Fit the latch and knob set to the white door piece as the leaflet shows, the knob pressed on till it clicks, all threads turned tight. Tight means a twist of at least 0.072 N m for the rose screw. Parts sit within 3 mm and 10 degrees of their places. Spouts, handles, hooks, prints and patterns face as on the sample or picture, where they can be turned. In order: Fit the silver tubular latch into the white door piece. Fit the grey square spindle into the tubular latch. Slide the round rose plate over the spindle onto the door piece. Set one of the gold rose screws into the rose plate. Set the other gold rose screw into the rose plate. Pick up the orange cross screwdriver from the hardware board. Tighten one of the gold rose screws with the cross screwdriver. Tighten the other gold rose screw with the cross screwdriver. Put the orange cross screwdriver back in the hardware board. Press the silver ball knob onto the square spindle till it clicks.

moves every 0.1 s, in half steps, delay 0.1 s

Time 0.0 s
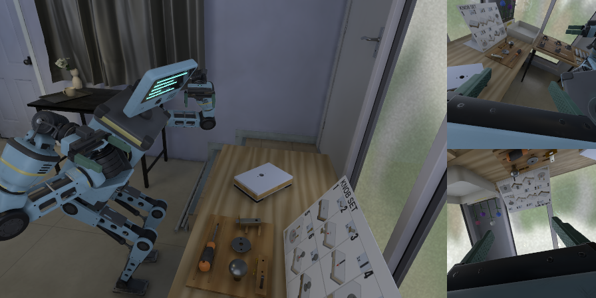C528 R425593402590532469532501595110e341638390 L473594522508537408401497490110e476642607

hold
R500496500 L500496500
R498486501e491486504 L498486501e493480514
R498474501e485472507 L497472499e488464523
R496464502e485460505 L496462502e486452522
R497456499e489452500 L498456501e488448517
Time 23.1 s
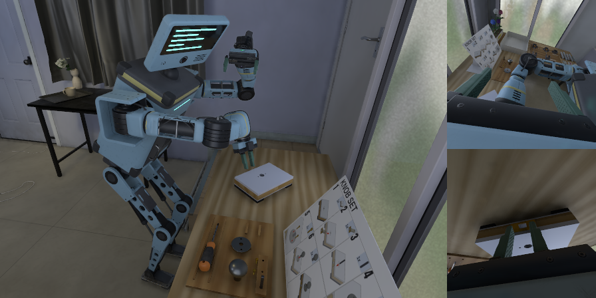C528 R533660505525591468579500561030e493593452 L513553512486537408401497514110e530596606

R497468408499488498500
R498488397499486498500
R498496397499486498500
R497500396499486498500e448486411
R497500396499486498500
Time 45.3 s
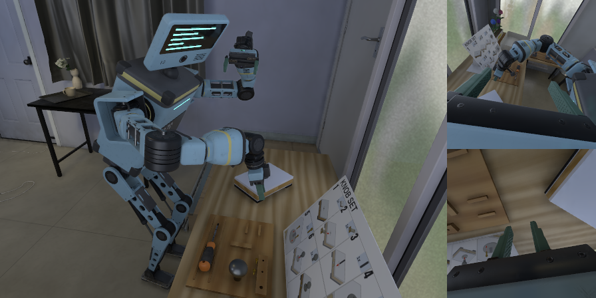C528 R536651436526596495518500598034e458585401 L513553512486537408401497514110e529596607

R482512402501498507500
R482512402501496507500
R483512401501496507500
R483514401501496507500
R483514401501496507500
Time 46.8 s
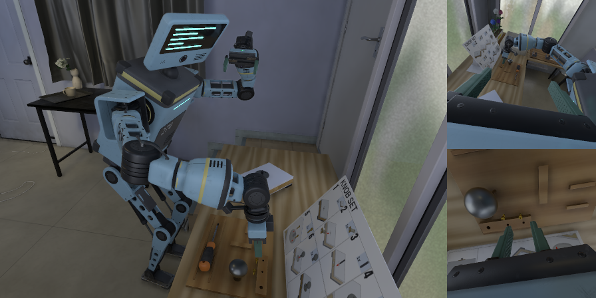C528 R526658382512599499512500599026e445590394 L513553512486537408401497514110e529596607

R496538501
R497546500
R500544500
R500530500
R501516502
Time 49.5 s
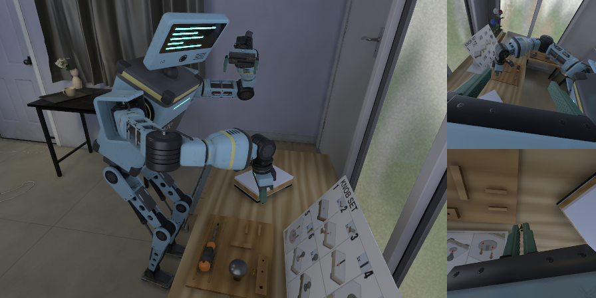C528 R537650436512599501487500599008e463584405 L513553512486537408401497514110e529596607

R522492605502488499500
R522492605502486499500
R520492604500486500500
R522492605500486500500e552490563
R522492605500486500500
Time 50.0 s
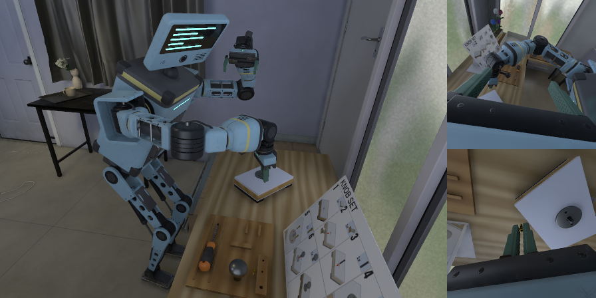C528 R543647465512599503475500597008e477583420 L513553512486537408401497514110e529596607

R523494607500486500500
R520506604500486500500
R520516594502488499500
R513532559502492499500
R504542522
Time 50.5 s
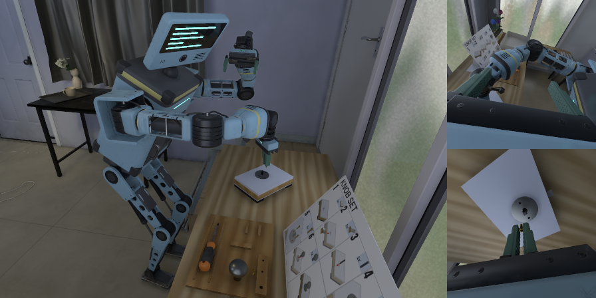C528 R549648491512599504464500593008e487584436 L513553512486537408401497514110e529596607

R500528503
hold
hold
hold
R502510499
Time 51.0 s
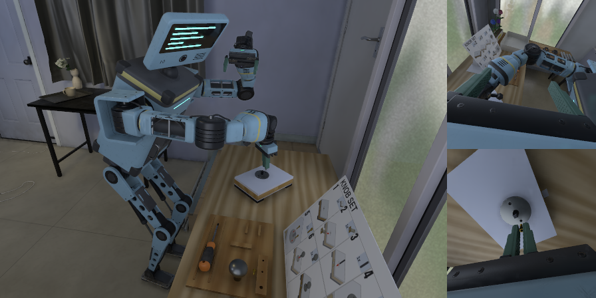C528 R549654494512599505463500593008e488588438 L513553512486537408401497514110e529596607

R502520499
hold
R500504500
hold
hold
R500502500498500501500
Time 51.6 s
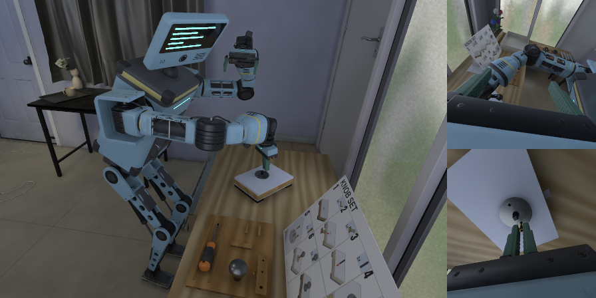C528 R549656494512599505463500593008e488589438 L513553512486537408401497514110e529596607

R500508500
R498510501
R499510498
R499510498
R500512500
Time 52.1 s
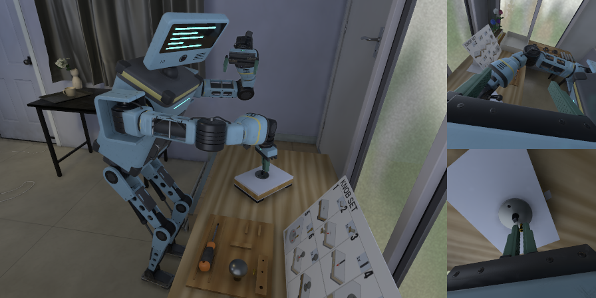C528 R549658493511599504463501593008e488590439 L513553512486537408401497514110e529596607

R500508500
R500504500
hold
hold
R500500500500500500510
R500500500500500500508
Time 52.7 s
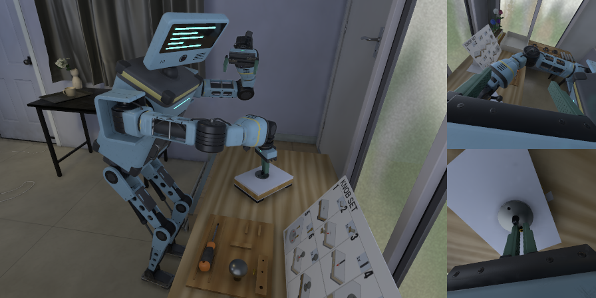C528 R549660494511599504463501593008e488591439 L513553512486537408401497514110e529596607

hold
hold
R500488500
R500466500
R497452480500502500518
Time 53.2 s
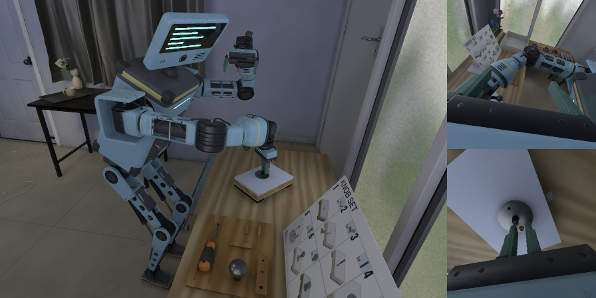C528 R549658494511599504463501593016e488589439 L513553512486537408401497514110e529596607

R490454445501506502500
R482468415501510502500
R478488398500512500500e456482425
R478500395500514500500
R478506395500514500500
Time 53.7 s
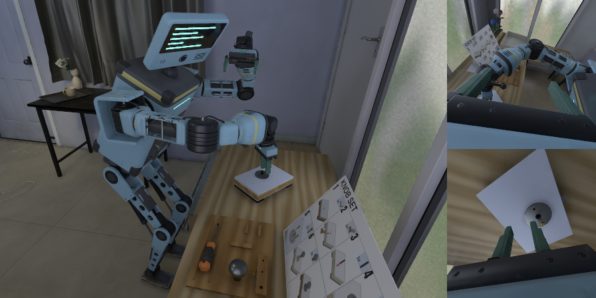C528 R545650474512599503470500595034e479584422 L513553512486537408401497514110e529596607

R477508393500512500500
R477510393498512501500
R477508393498512501500
R478508395500512500500
R477508393500512500500e444504455
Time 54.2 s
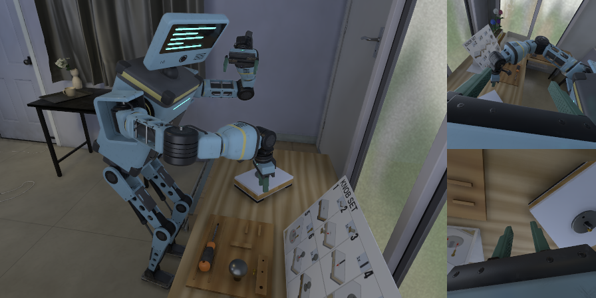C528 R539652445512599502482500598034e464586406 L513553512486537408401497514110e529596607

R477510393500514500500e450500463
R478508395500514500500
R478508395500512500500
R478508395500512500500
R477508393498514501500
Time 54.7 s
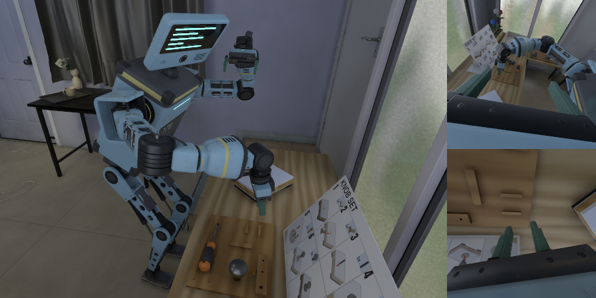C528 R533654418512599501493500600034e453587398 L513553512486537408401497514110e529596607

R477508393498514501500
R479508392500512500500
R480508396500512500500e480502490
R480508396499512498500e487500493
R482506410499510498500
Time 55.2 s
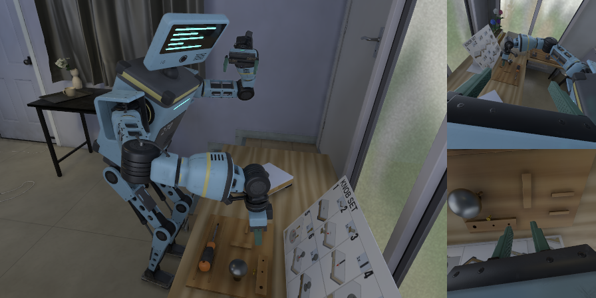C528 R526656386512599500506500600034e443589393 L513553512486537408401497514110e530596607

R484506431500508500500
R491504459500506500500
R496500482
R500500497
hold
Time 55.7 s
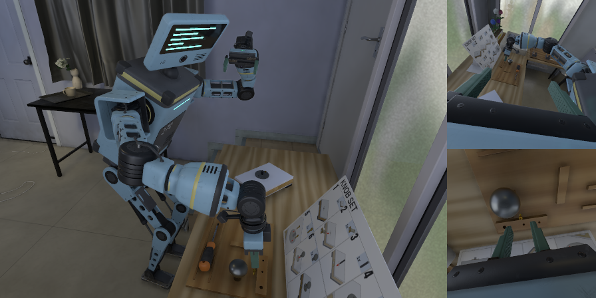C528 R523657373512599499512500599034e443590393 L513553512486537408401497514110e529596607

hold
R500500500
R500504500498500501485
R500520500
R502540499
R500548497
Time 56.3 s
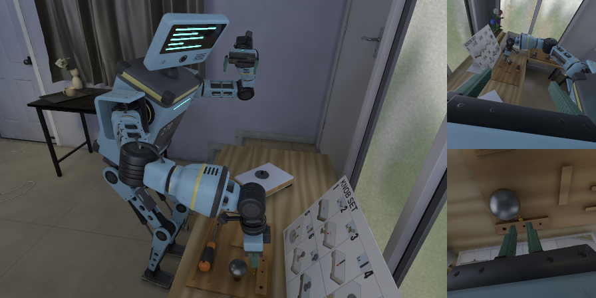C528 R523662373512599498512501599019e444592393 L513553512486537408401497514110e529596607

R499544498
R500528500
R500514500
hold
hold
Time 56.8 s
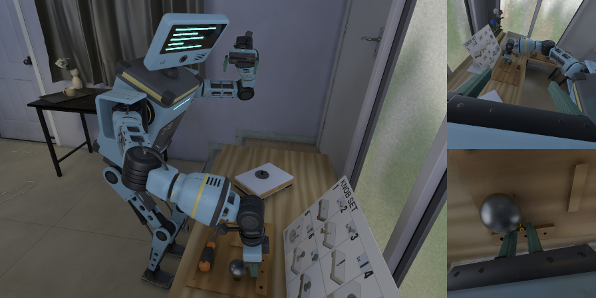C528 R523669373512599498512501599019e445595394 L513553512486537408401497514110e529596607

R500500500500500500481
hold
hold
hold
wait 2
R500478500
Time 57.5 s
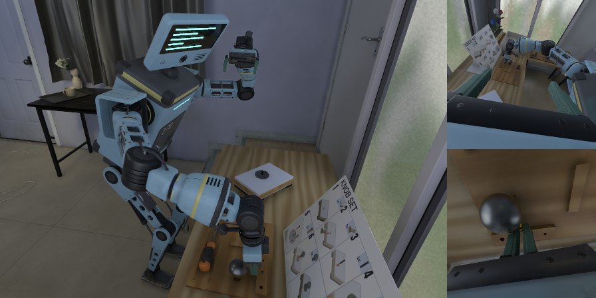C528 R523669372512599498512501599008e445595394 L513553512486537408401497514110e529596607

R501454504
R503436523500498500500
R507432548500496500500
R511448575500494500500
R513472597500492500500e504476502
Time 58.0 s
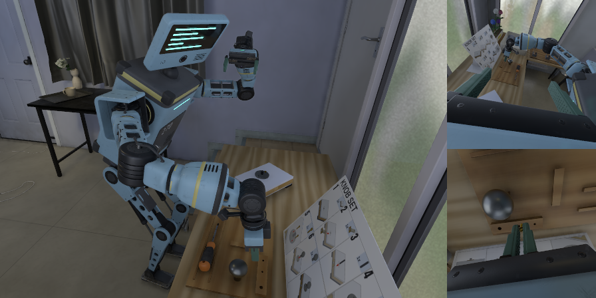C528 R524656378512599498510501599008e442590393 L513553512486537408401497514110e529596607

R514490606501492502500
R517494606501492502500
R514498606501490502500
R514496606502490499500
R516496607502492499500
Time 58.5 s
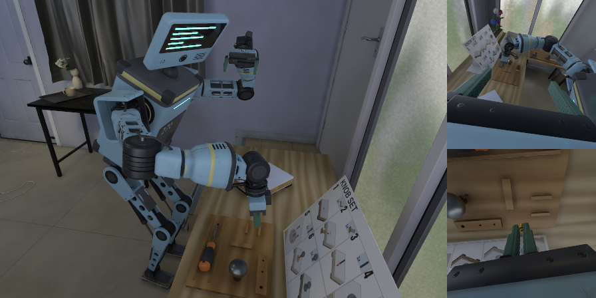C528 R528652406512599499502501600008e446586395 L513553512486537408401497514110e529596607

R516498604500492500500
R514498606501490502500e547490527
R514498606501490502500
R516496604500492500500
R517496606500492500500
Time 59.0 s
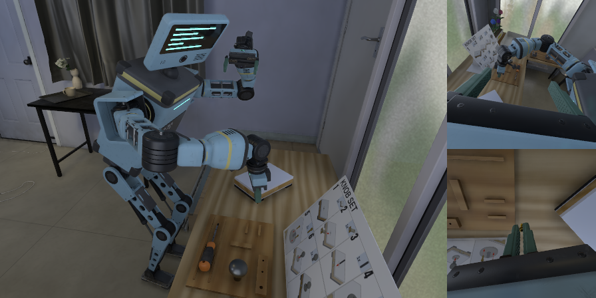C528 R533651438512599500493500600008e461585403 L513553512486537408401497514110e530596607

R514496606500492500500
R514496606502492499500e555492551
R516496604502490499500
R517496606500490500500
R514500606501492502500
